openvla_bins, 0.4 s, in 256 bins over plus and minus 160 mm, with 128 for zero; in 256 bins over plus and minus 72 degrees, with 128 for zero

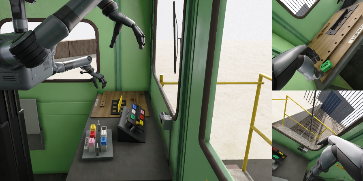R -38 -183 938, -1 95 31, 100 3 -5, 96, tips 17 -13 122, 29 106 123, 6 107 125, -18 107 121. L -297 -32 1923, 12 92 37, -97 3 24, 35, tips 17 -21 124, 26 -73 125, 6 -72 124, -13 -40 66. Base. Camera 639, 1 -95 -31

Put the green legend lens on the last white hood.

128 128 128 128 128 128 255 128 128 128 128 128 128 128 128 128 128 128 128 129 132 125 128 128 128 93 128 128 128 128 128 128 128 128 128 128 128 128 128 128 128
